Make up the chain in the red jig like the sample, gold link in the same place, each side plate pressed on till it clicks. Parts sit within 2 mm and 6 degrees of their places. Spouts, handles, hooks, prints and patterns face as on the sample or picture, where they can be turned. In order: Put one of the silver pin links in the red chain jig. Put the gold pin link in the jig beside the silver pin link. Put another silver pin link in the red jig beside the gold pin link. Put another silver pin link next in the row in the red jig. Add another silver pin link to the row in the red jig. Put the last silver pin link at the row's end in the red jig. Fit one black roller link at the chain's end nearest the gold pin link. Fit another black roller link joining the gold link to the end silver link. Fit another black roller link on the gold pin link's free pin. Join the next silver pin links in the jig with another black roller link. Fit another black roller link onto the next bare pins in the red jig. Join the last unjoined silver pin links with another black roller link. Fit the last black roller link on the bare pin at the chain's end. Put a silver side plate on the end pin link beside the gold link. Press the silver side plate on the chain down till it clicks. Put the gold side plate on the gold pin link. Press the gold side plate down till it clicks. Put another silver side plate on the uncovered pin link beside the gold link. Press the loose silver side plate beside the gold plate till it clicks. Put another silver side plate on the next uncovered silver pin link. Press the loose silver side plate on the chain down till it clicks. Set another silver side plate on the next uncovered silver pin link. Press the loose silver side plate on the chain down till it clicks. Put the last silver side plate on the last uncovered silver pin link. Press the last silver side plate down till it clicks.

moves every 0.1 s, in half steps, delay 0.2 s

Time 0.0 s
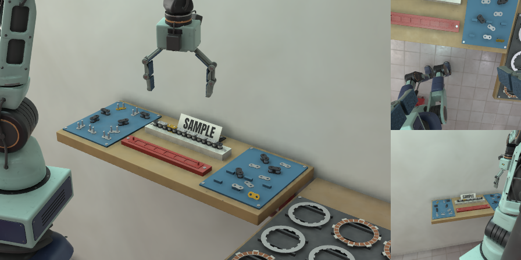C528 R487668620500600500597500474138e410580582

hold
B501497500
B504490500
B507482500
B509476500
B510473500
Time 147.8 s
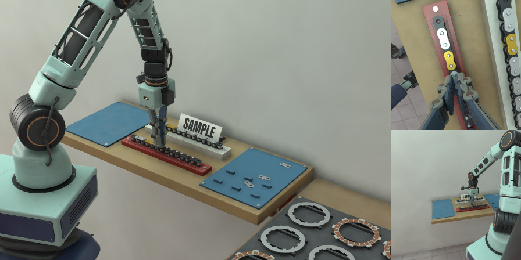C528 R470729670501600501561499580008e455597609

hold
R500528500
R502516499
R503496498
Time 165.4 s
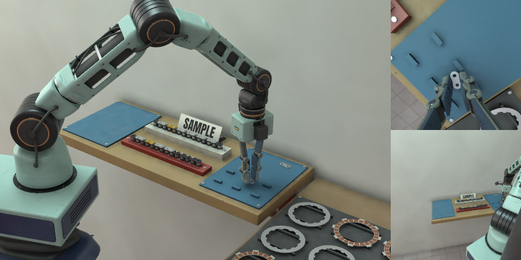C528 R534730627500600500587500549016e477610585

R416484559500480500500
R406496565498476501500
R399500570498472501500
R399500570500470500500
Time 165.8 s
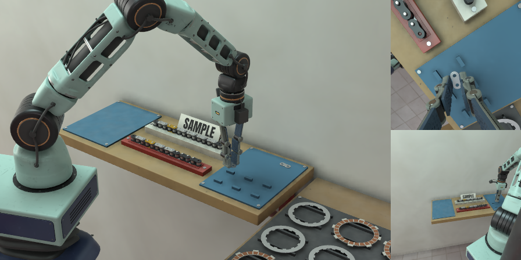C528 R519724637500600500580500559016e469602587

R400500567501474502500
R405500563501478502500
R421502552500482503500
R443504540500488503500
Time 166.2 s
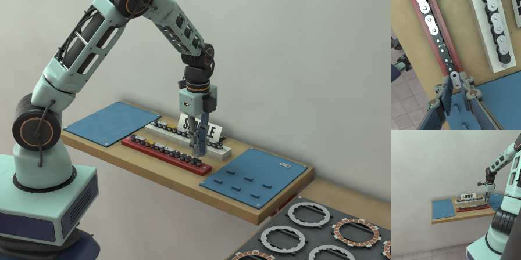C528 R497724651501600500567500574016e462597594

R466510525501494502500
R485514510
R496510501
hold
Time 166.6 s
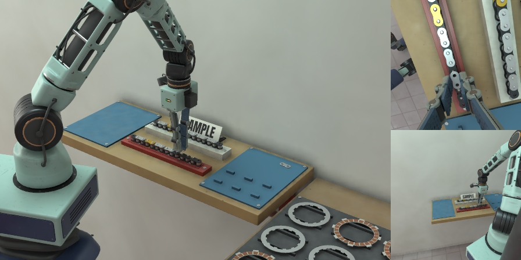C528 R485726659500600500561500580016e459596600

hold
hold
R500504500
R502506499
R502508499
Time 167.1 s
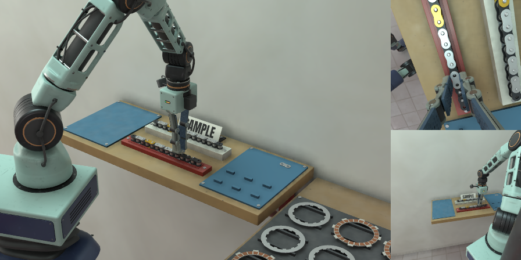C528 R485727659500600500561500579016e459597600

R500506500
R498506501
R500506500500500500505
hold
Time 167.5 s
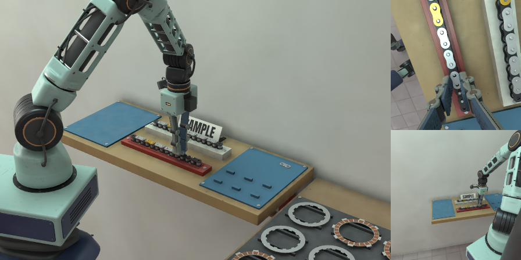C528 R485728659500600500561500579016e460597601

hold
hold
hold
R500496500
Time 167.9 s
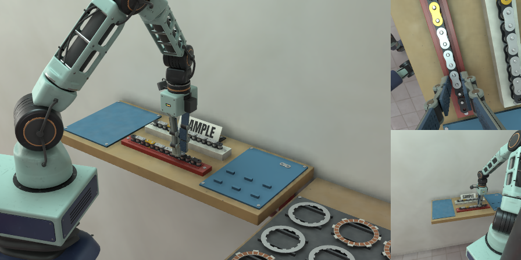C528 R485729659500600500561500579021e460598601

R500494500500500500489e502500493
R500494500
hold
hold
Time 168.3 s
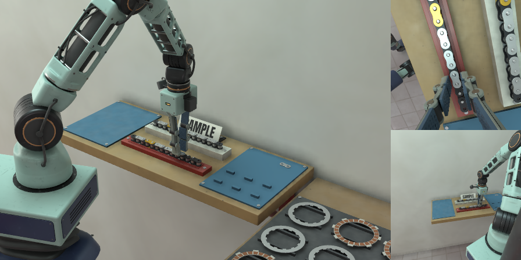C528 R485728659500600500561500579018e460597600

R500502500
R500506500
R500510500
R500516500
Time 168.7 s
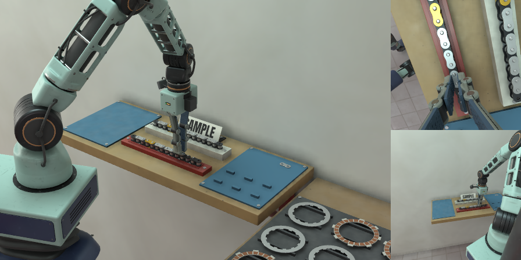C528 R486728659500600500561500579009e460597600

R499524498
R499532498
R499538498
hold
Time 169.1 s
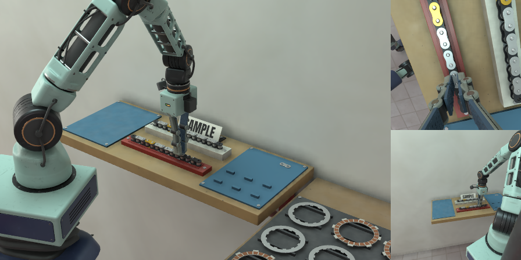C528 R485729659501600500561499579009e461598601

R500538500498500501497
hold
hold
R500538500500500503500
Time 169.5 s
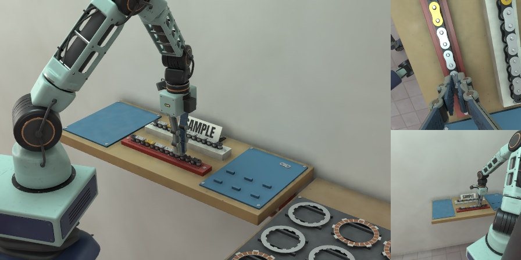C528 R485729659501600500561499580005e461598601

hold
hold
R500528500
R500518500
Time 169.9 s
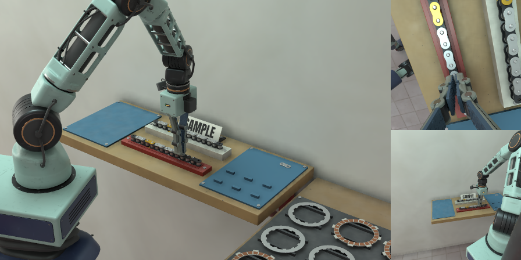C528 R485729659501600500560499580004e461598601

R502498499
R507480499
R526474497500500500507
R550480496500500500522
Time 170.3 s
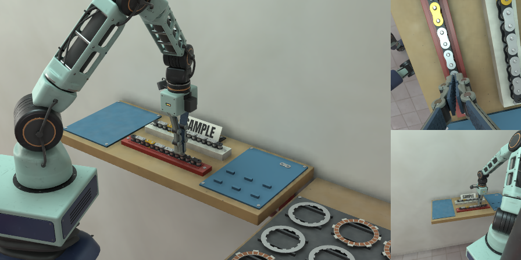C528 R486728659500600500560500580003e461598600

R581490492500502500500
R602498490
R615500488500504500500
R618502488
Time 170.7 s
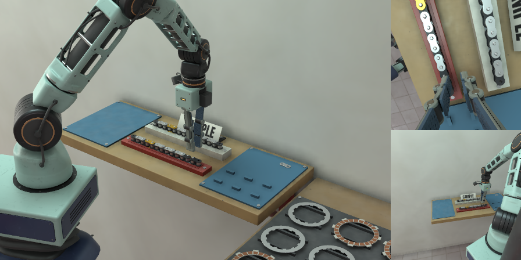C528 R499724658500600500561500579025e463599598

R618502488500504497500
R617502489500504497500e550556499
R619500490500504497500e552564502
R618502488499504498500
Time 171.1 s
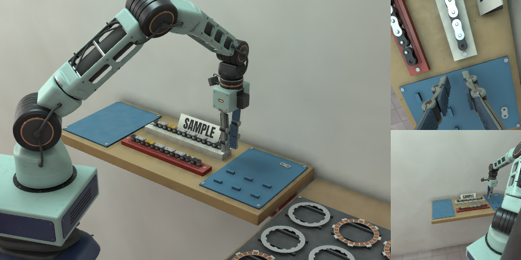C528 R527724655499600500563501577025e477612597

R614502489
R606502492500502497500
R587504494
R563510496500502497500
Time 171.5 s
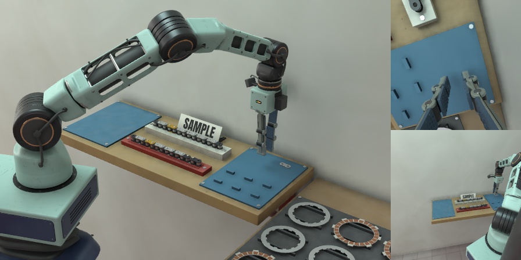C528 R549724653499600499565501576025e485625600

R534514498
R514516502
hold
R501504502
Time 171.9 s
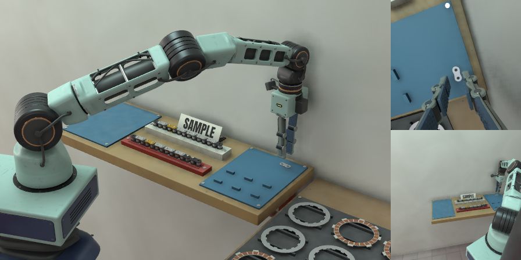C528 R561727652499600499566501575025e490638604

hold
R500500500
R500502500
R500510500
R500520500
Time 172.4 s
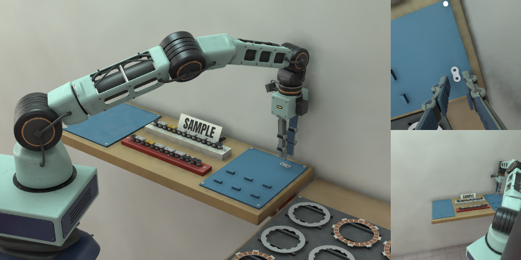C528 R561727653500600499566500575025e490639604

R500532500
R500536500
R500530500
R500518500
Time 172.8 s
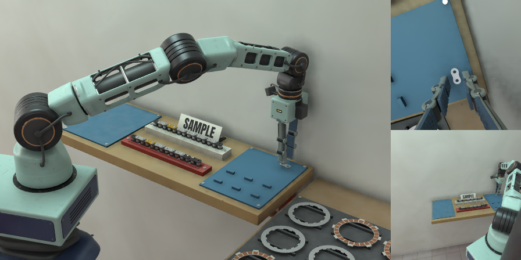C528 R561731653500600500566500575025e491640605

R500508500
hold
hold
R500508500500500500490
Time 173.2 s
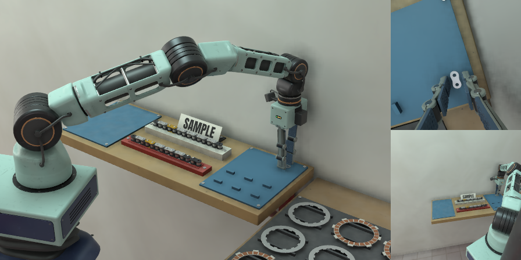C528 R561735653500600500566500575025e491642605

hold
hold
R501508502500500500496
hold
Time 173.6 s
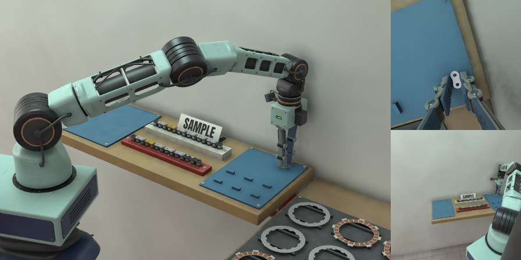C528 R561735652500600500566500575016e491642605

hold
R501496502500500500497
R497484502
R481462502
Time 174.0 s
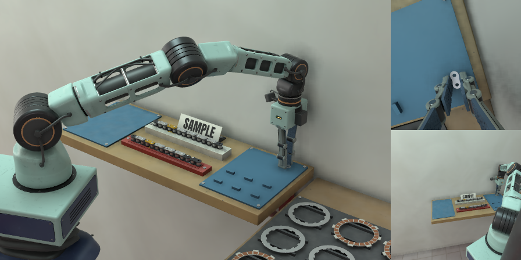C528 R561735652500600500566500575016e491642605

R459446500
R429452500
R400470503500498500500e459406464
R380486503501496502500
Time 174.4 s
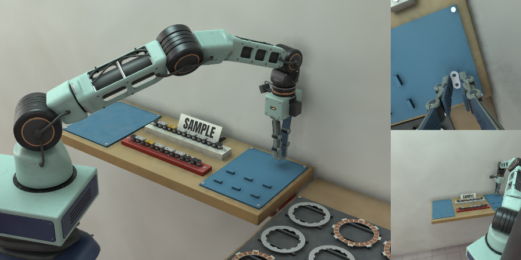C528 R552726653500600500566500575016e487629601

R373496501501494502500
R370500501500494503500
R369500502
R370500504500496503500
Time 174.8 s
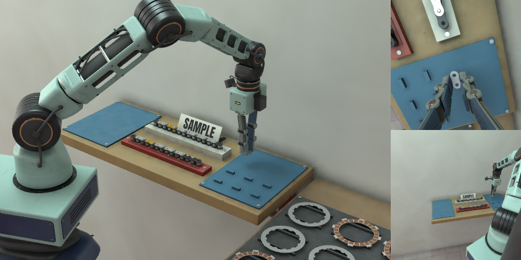C528 R529724653501600501563499577015e479614596

R374502503500496503500
R394502502500496503500
R420504502
R452512500
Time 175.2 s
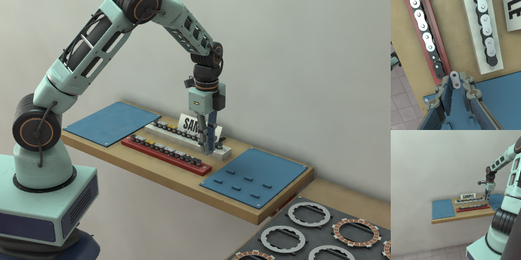C528 R500724653501600500561499579015e463599595

R478516502
R493512501
hold
hold
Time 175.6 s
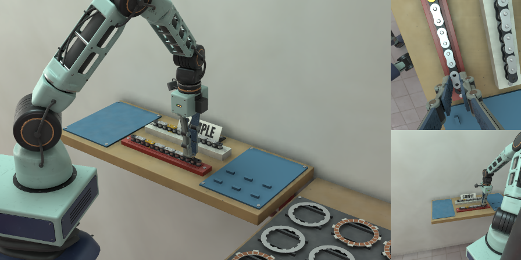C528 R493727653500600500561500580015e461597596

hold
hold
R502504499
R502506499
R500508500
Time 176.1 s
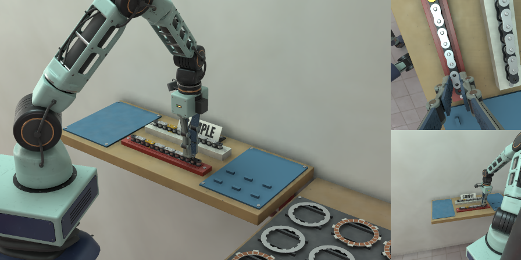C528 R493727653500600500561500580015e462598596

R500506500
R500506500500500500505
hold
hold
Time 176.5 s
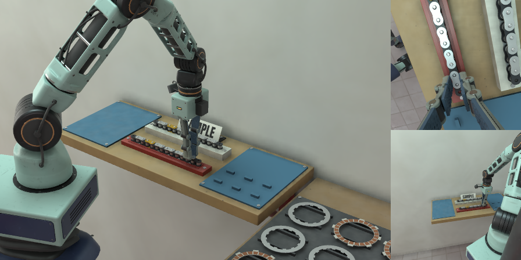C528 R493728653500600500561500580015e462598597

hold
hold
R500496500
R500494500500500500489
hold
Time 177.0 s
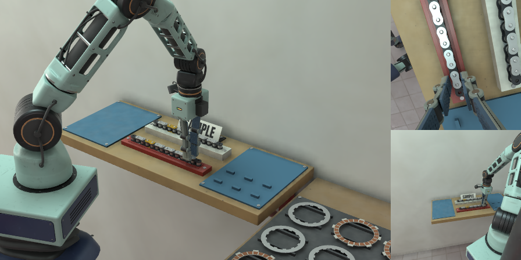C528 R493729653500600500561500580021e463598597

hold
hold
hold
R500504500
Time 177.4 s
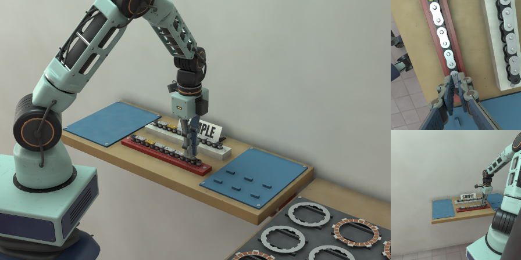C528 R493728653500600500561500580009e462598597

R500510500
R500516500
R500524500
R500530500
R500536500e521518507
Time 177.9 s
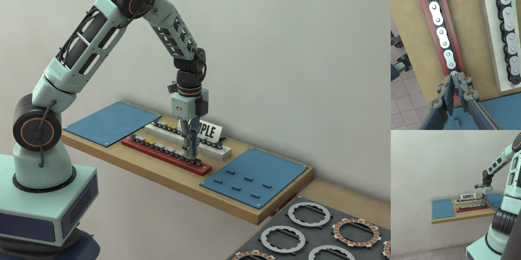C528 R493728653500600500561500580009e463598597

R500538500
hold
hold
R500528500
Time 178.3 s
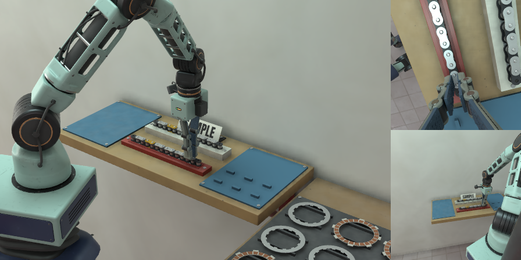C528 R493729653501600500561499579009e463599597

R500516500
R499492498
R495464494
R483432478
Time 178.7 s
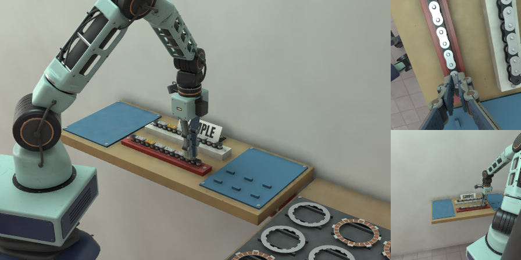C528 R493729653500600500561500579009e463599597

R469418461500500500540
R461424447500500500540
R456436445500500500540
R466454458498500501540
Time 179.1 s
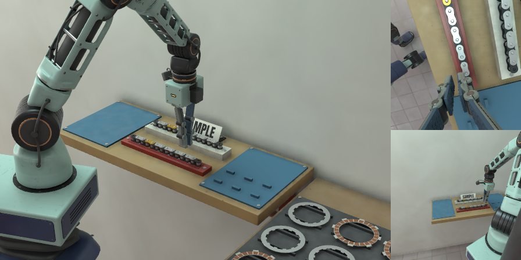C528 R489715647500600500561500579011e454591591

R481472477498500501533
R493488491
hold
hold
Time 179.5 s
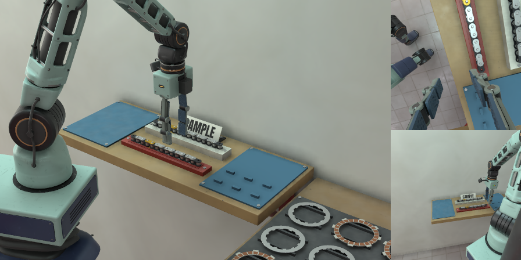C528 R483706639501600500561499579060e438583585

hold
hold
hold
hold
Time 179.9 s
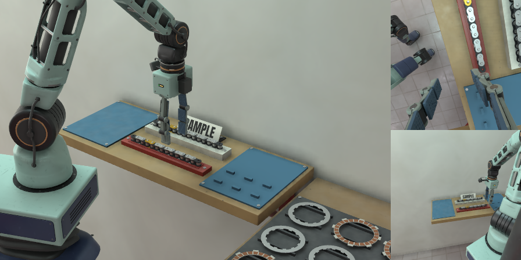C528 R483706639500600500561500579060e437583585

hold
hold
hold
hold
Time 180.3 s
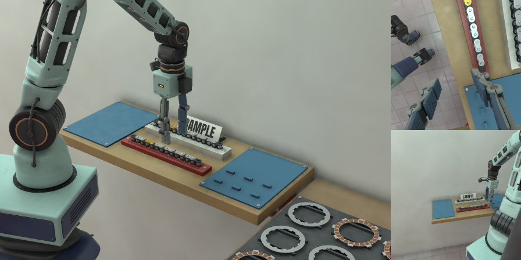C528 R483706639500600500561500579060e437583585

hold
hold
